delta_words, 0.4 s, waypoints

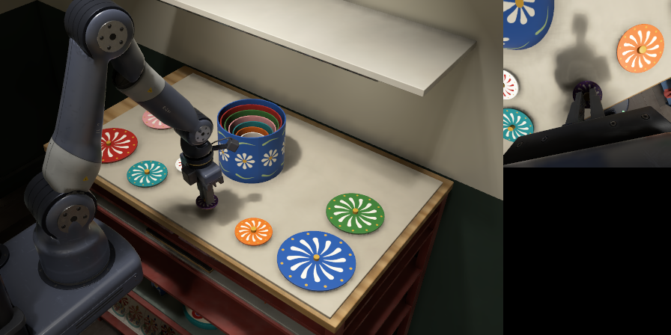R -109 969 1061, 8 99 6, 61 0 -79, 13. Base. Camera 1038, 0 64 77, 100 0 0

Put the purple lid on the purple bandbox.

R right 41 up 116 away 76 ccw 4 close 6 B500500500
